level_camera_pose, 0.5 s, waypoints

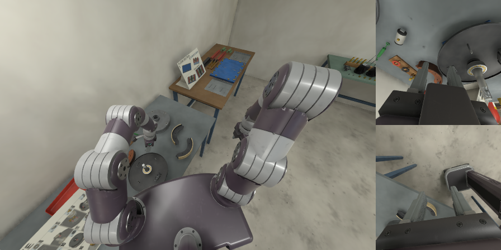R 269 602 325, 0 100 0, 17 0 -99, 54. L -272 768 380, -29 95 -11, 33 -1 -94, 44. Base. Camera 913, 0 81 59, 100 0 0
R567650331500600500517500401054 L432692345471595489533499406044 B500500500

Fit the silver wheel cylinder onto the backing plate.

L419710374500600500499500400041
